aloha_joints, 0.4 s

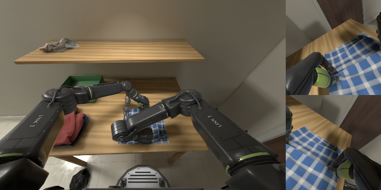R joints 76 -3 -108 104 -105 115 21, 317 -11 46, 16 1 -99, 6 -100 0, 0, tips 12 46 124, 22 47 125, 3 55 125, -12 47 122, -28 49 109. L joints 78 20 -101 71 120 -50 -49, 487 -4 44, -16 -1 -99, -6 100 0, 0, tips 14 -36 125, 20 -50 125, 5 -53 124, -12 -47 121, -28 -49 109. Torso joints 393. Base. Head 0 46. Camera 104 1 603, 69 0 -72, 0 -100 0
[1.369, 0.355, -1.764, 1.231, 2.099, -0.866, -0.860, 0.00, 0.014, -0.036, 0.125, 0.020, -0.050, 0.125, 0.005, -0.053, 0.124, -0.012, -0.047, 0.121, -0.028, -0.049, 0.109, 1.326, -0.053, -1.885, 1.808, -1.831, 2.005, 0.362, 0.00, 0.012, 0.046, 0.124, 0.022, 0.047, 0.125, 0.003, 0.055, 0.125, -0.012, 0.047, 0.122, -0.028, 0.049, 0.109, 0.393, 0.000, 0.000, 0.000, -0.001, 0.800]

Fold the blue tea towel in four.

[1.409, 0.372, -1.761, 1.271, 2.104, -0.884, -0.824, 0.00, 0.019, -0.068, 0.112, 0.019, -0.033, 0.118, 0.005, -0.049, 0.122, -0.012, -0.048, 0.121, -0.028, -0.050, 0.109, 1.390, -0.060, -1.869, 1.838, -1.758, 2.006, 0.384, 0.00, 0.019, 0.074, 0.110, 0.019, 0.031, 0.117, 0.004, 0.046, 0.121, -0.012, 0.048, 0.122, -0.028, 0.048, 0.109, 0.394, 0.000, 0.000, 0.000, -0.001, 0.801]
